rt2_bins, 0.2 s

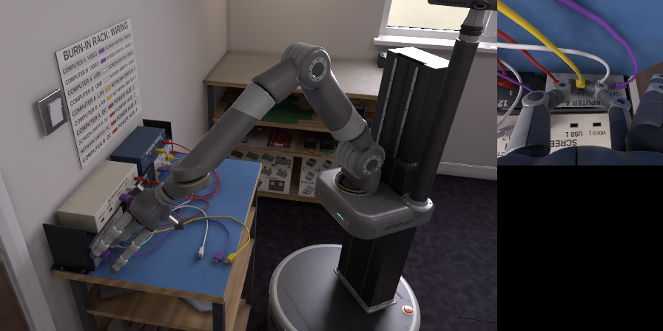R 796 -19 38, 65 -30 -70, 46 89 4, 7, tips 0 -16 175, 30 122 159, 0 14 177, -30 126 155. Base. Camera 811 856 756, -34 -78 -52, -92 38 3

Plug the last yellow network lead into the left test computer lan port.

0 122 132 129 128 128 128 255 128 128 128 128 128 128 128 128 128 128 128 128 128 128 128
